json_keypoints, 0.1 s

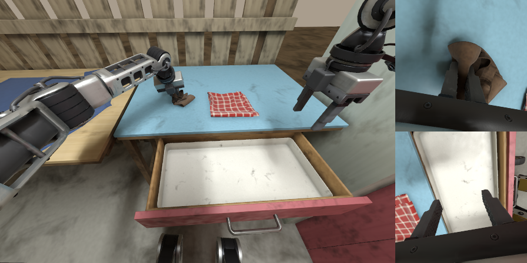R 403 -261 285, 0 0 -100, -99 -14 0, 65. L 677 138 165, 44 -8 -90, 16 -97 16, 12. Base. Head 3 46. Camera 119 4 504, 70 4 -72, 5 -100 0
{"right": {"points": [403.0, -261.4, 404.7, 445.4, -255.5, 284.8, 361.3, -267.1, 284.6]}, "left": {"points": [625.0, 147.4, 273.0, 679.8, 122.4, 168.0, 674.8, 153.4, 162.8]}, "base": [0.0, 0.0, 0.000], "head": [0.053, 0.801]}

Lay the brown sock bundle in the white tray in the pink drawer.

{"right": {"points": [404.7, -261.5, 404.0, 446.8, -255.7, 284.1, 362.7, -267.3, 284.0]}, "left": {"points": [625.3, 141.9, 283.5, 678.8, 119.5, 177.6, 674.5, 145.3, 173.3]}}
